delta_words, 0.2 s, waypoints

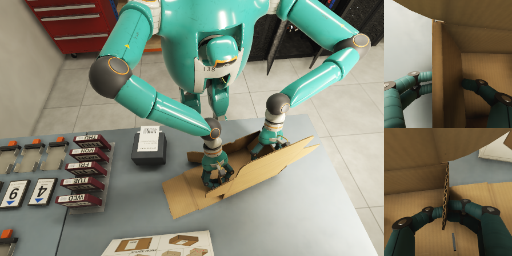R 76 688 187, 16 87 -47, -95 0 -32, 0, tips 0 -11 130, 12 6 131, -12 4 131. L 263 690 279, 0 89 -45, -94 -15 -30, 45, tips 0 32 130, 12 -30 131, -12 -30 130. Base. Camera 717, -3 85 53, 100 3 0

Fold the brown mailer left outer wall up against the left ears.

R right 1 down 2 tipaway 0t500508497i500488490m500494497 L right 1 tipnear 1 tipright 1 close 2t500499500i500501500m500501500 B500500500
